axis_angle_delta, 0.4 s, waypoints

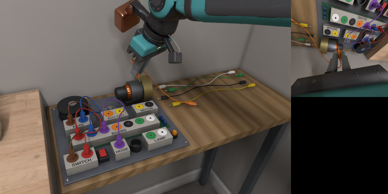R 609 312 159, 32 26 -91, -63 78 -1, 13. Camera 52 408 461, 80 -18 -57, -18 -98 5

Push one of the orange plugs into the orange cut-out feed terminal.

position: 0.4 5.9 -2.5; rotation: 0.59 -0.49 0.64 30.1; gripper: 0.0
